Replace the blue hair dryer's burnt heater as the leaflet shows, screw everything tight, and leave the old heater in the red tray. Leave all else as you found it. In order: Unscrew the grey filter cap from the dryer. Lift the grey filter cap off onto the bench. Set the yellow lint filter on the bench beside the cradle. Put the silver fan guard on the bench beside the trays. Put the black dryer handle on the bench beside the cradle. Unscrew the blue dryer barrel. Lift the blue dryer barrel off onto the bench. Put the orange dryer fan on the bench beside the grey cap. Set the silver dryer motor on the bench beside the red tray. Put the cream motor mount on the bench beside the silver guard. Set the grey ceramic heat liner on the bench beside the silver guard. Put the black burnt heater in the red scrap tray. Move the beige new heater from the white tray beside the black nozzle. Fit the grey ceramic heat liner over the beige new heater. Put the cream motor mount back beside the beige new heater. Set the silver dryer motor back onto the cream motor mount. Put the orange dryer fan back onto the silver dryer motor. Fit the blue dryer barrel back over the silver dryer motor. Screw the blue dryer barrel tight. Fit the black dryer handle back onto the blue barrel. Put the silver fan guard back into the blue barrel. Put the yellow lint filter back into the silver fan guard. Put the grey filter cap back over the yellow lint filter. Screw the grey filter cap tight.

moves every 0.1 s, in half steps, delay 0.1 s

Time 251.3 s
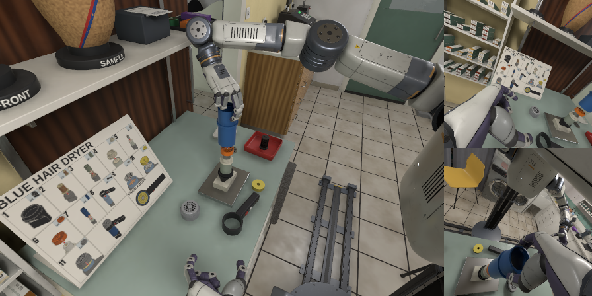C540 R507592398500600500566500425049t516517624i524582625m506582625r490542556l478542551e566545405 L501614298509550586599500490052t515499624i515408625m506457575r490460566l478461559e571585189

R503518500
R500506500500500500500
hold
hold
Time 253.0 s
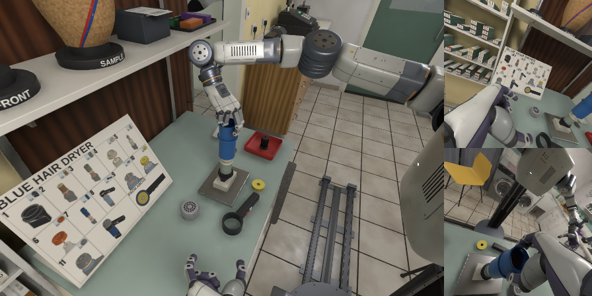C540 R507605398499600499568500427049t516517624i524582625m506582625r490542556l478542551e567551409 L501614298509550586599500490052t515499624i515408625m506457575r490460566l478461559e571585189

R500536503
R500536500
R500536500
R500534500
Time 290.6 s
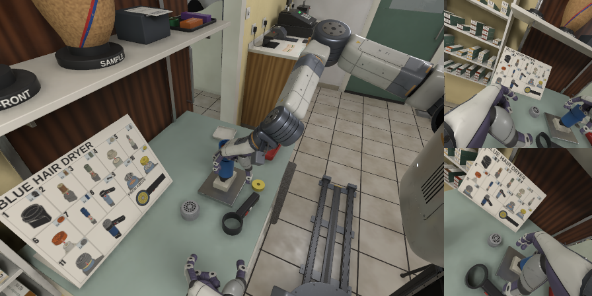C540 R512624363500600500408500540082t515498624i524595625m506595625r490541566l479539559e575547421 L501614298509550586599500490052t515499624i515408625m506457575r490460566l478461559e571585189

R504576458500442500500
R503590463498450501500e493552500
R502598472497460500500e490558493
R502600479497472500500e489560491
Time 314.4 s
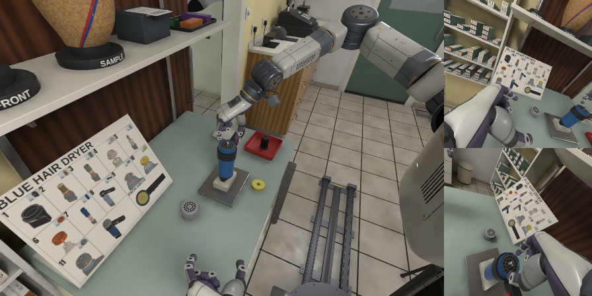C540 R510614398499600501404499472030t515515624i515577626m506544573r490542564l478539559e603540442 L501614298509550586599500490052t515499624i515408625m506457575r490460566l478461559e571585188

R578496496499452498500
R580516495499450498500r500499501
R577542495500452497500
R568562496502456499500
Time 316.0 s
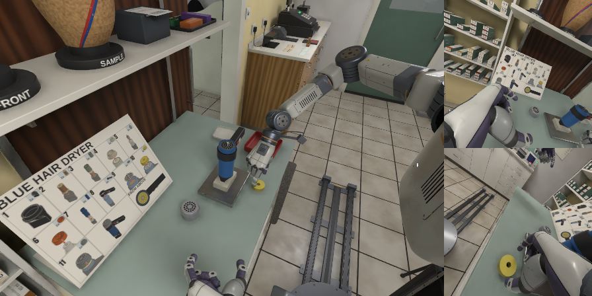C540 R540660396500600500441500419041t515508624i515585626m506544574r490540566l479539559e615571450 L501614298509550586599500490052t515499624i515408625m506457575r490460566l478461559e571585188

hold
hold
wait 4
R500516500
R499532498
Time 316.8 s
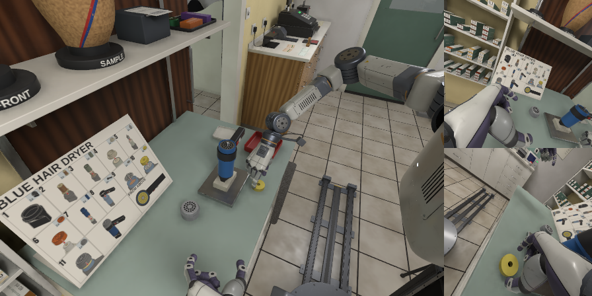C540 R540662396500600500441500419041t515508624i515585626m506544574r490540566l479539559e615572449 L501614298509550586599500490052t515499624i515408625m506457575r490460566l478461559e571585188

R500538497
R500530500
hold
R500506500
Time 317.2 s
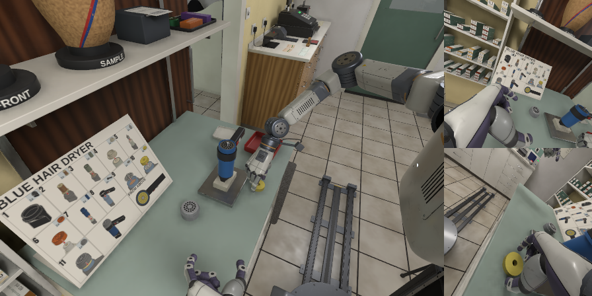C540 R540667396500600500441500419041t515508624i515585626m506544574r490540566l479539559e613576449 L501614298509550586599500490052t515499624i515408625m506457575r490460566l478461559e571585188

hold
Rt500511500i500489500
Rt500512500
Rt500506500i500493500
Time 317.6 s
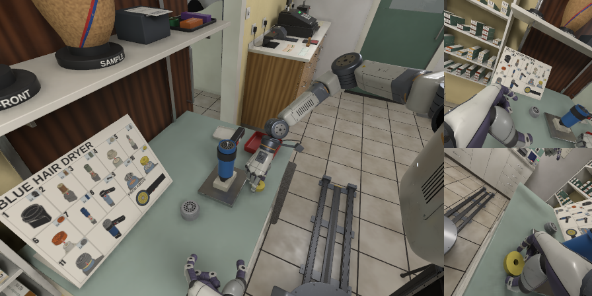C540 R540668396500600500441500419034t515513625i515580626m506544574r490540566l479539559e613576448 L501614298509550586599500490052t515499624i515408625m506457575r490460566l478461559e571585188

Rt500503499i500497499
Rt501507499i501492499m500500497r500500497l500500498
Rt501512498i501488498l501500497
Rm500500497r500500497
Rt500514498i501487498m500500497r500500497l501501498
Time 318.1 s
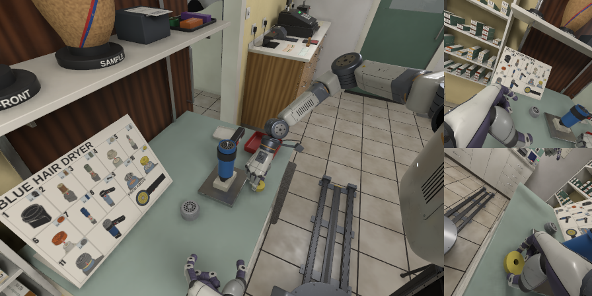C540 R540668396500600500441500419028t515517624i515575625m506544572r490540563l479539557e613576448 L501614298509550586599500490052t515499624i515408625m506457575r490460566l478461559e571585188

Rm500500497r500500497l501500498
Rm500500497l500500498
Rm500500497r500500497l500500498
R500498500
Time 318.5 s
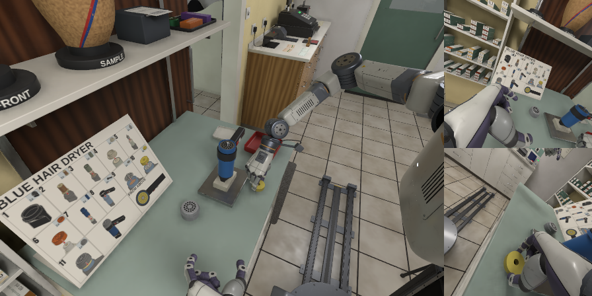C540 R540668396500600500441500419027t515517624i515575625m506544568r490540560l479540555e613576448 L501614298509550586599500490052t515499624i515408625m506457575r490460566l478461559e571585188

R500482500t501513498m500500497r500501497l500501498
R500462500
R497432500e509456509
R497410500m500501498r499501499l500501499
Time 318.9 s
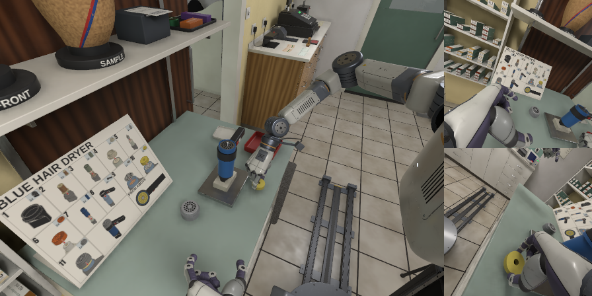C540 R540665396500600500441500419027t515517624i515575625m506544565r491541557l479541552e614575449 L501614298509550586599500490052t515499624i515408625m506457575r490460566l478461559e571585188

R493392500
R488390501
R481386501r500502499e507446503 Le500502500
R474388501e496448498
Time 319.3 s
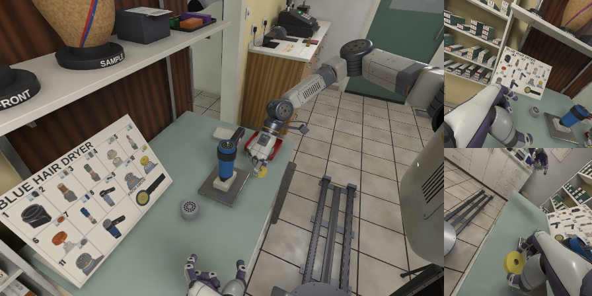C540 R538646396499600500441500419028t515517624i515575625m506545563r490542557l478542552e617565451 L501614298509550586599500490052t515499624i515408625m506457575r490460566l478461559e571585189

R467390501e488450494
R455394502
R445400502
R432408504
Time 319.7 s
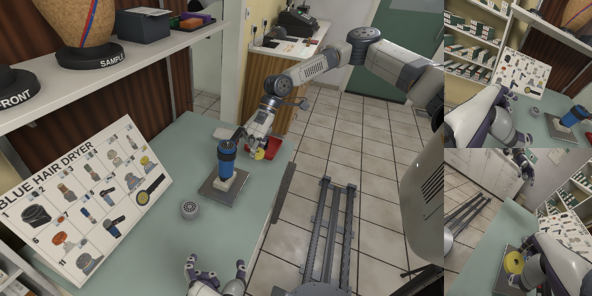C540 R532625396500600500441500419028t515517624i515575625m506545563r490543556l478542551e616555450 L501614298509550586599500490052t515499624i515408625m506457575r490460566l478461559e571585188

R419426506
R407446507e424482465
R411478506
R427504505
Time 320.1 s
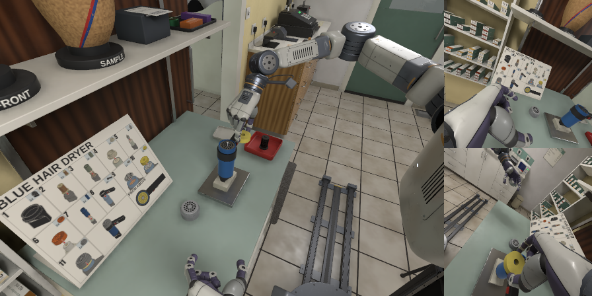C540 R518610398500600500441500419028t515517624i515575625m506545563r490543556l478542551e605551446 L501614298509550586599500490052t515499624i515408625m506457575r490460566l478461559e571585188

R458524503
R484524502
R498516501
hold
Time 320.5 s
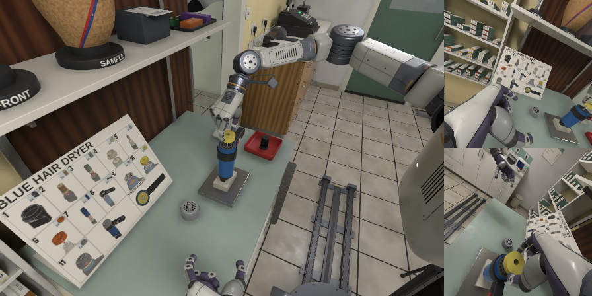C540 R508612398500600500441500419028t515517624i515575625m506545563r490543556l478542551e597553441 L501615298509550586599500490052t515499624i515408625m506457575r490460566l478461559e571585188

hold
hold
hold
hold
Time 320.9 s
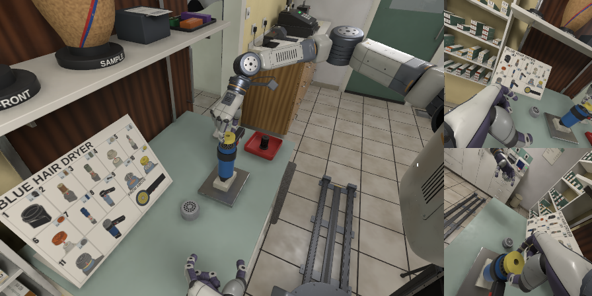C540 R508613398500600500441500419028t515517624i515575625m506545563r490543556l478542551e597554441 L501614298509550586599500490052t515499624i515408625m506457575r490460566l478461559e571585188

Rt502513498l500500499
hold
hold
R500502500
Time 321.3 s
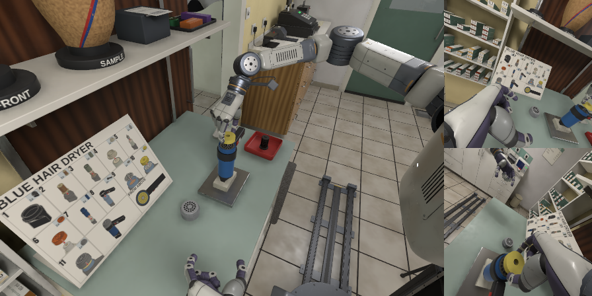C540 R508613398500600500441500419028t515517624i515575625m506545563r490543556l478542551e597554441 L501614298509550586599500490052t515499624i515408625m506457575r490460566l478461559e571585188

R501504502
R501506502
R501508502
R500510500
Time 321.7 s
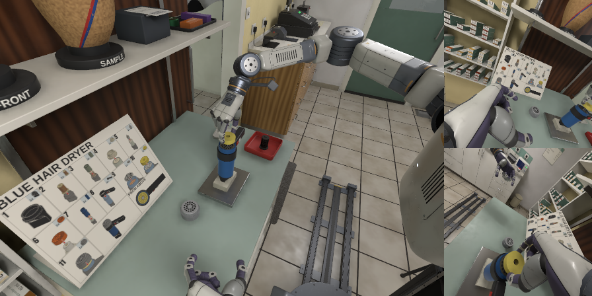C540 R508614398500600500441500419028t516517624i515575625m506545563r490543556l478542551e597554442 L501614298509550586599500490052t515499624i515408625m506457575r490460566l478461559e571585188

R500512500
R500512500
R500512500
R500512500
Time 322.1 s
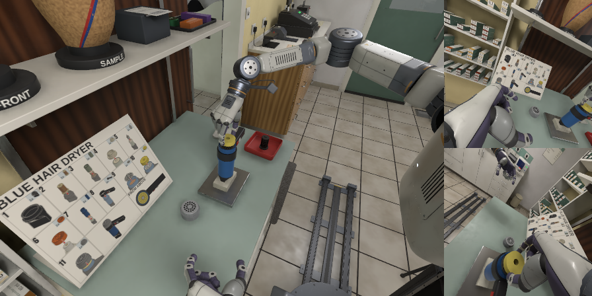C540 R508616398500600500441500419028t516517624i515575625m506545563r490543556l478542551e597555442 L501614298509550586599500490052t515499624i515408625m506457575r490460566l478461559e571585188

R500512500
R500512500
R500510500
R502506499
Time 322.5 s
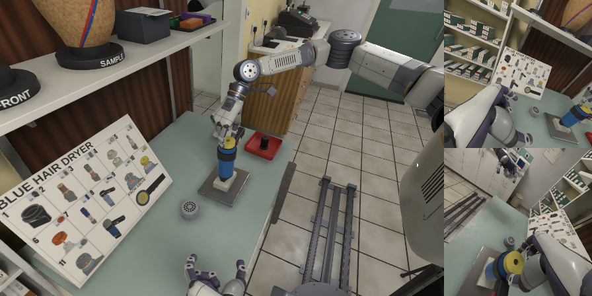C540 R508618398500600500441500419028t516517624i515575625m506545563r490543556l478542551e597556442 L501614298509550586599500490052t515499624i515408625m506457575r490460566l478461559e571585188

R503502498
R503502498e500494500
R502504499e496494498
hold
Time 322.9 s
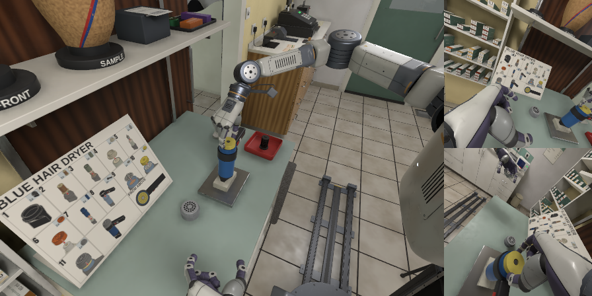C540 R508619398500600500441500419028t516517624i515575625m506545563r490543556l478542551e597556442 L501614298509550586599500490052t515499624i515408625m506457575r490460566l478461559e571585188

R500504500
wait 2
Rt500507499i501494499
Rt500499500i500499500
R500500500t500498500i500502500
Rt500496500i500504500
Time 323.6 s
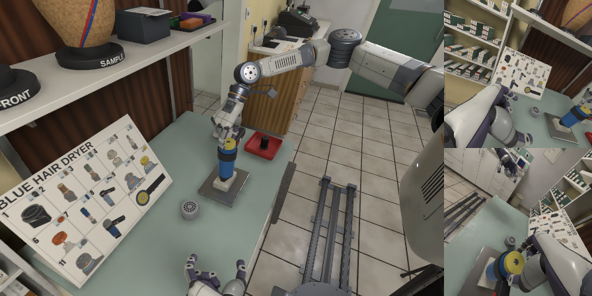C540 R509619398500600500441500419030t515516624i515576625m506545563r490543556l478542551e597556442 L501614298509550586599500490052t515499624i515408625m506457575r490460566l478461559e571585188

Rt500493500i500508500m500499503r500499502l500499501
Rt500494500m500499507r500498505l501498505
Rt500497500i500504500m500498507r500499504l501499504
Rm500499507r500498506l501498504
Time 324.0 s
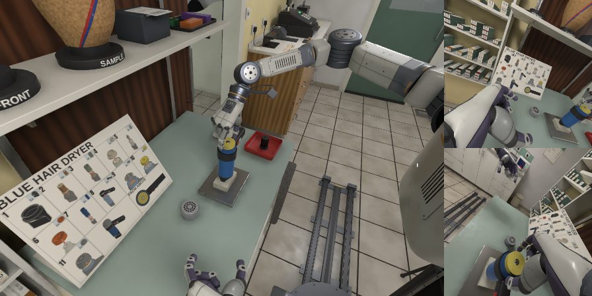C540 R509619398500600500441500419039t515510624i515584625m506544567r490542559l478540553e597556442 L501614298509550586599500490052t515499624i515408625m506457575r490460566l478461559e571585188

Rm500500505r500499505l500499504
hold
R500488500l500501503
R499470498r500500502l501500502
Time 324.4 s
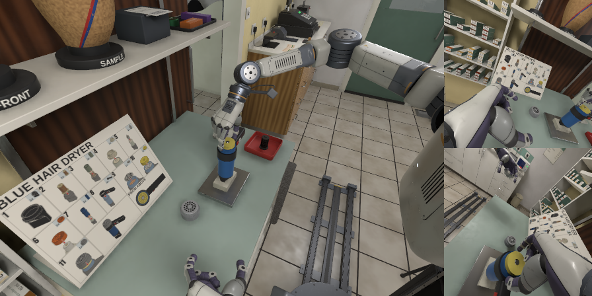C540 R509619398500600500441500419039t515510624i515584625m506543573r490541564l478539558e597556442 L501614298509550586599500490052t515499624i515408625m506457575r490460566l478461559e571585188

R490456490500508500500t500491500i500508500
R477454475500522500500
R460466457502538499500i500507500m500500501
R448482444500550500500e465440464
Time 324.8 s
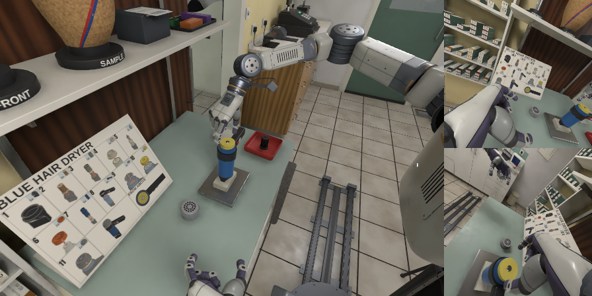C540 R506611395500600500434500425050t515503624i515591625m506544574r490541566l479539560e597552441 L501614298509550586599500490052t515499624i515408625m506457575r490460566l478461559e571585188

R442502436500556500500
R441516437500558500500
R442532438500558500500
R443542440501556502500e430456412
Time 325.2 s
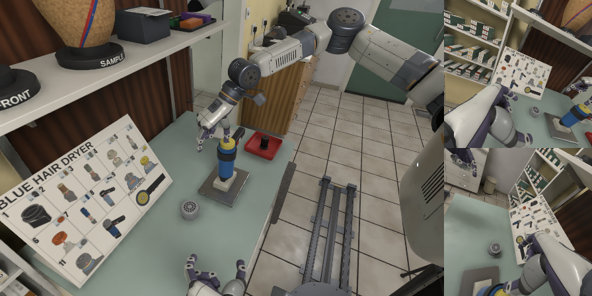C540 R495612383501600500412501453052t515501624i515592625m506543575r490541566l479539560e588541432 L501614298509550586599500490052t515499624i515408625m506457575r490460566l478461559e571585188

R447556442501554502500e432490418
R449566445500550500500e435532433
R455582451500546500500e440574449
R458590458500540500500e451596461
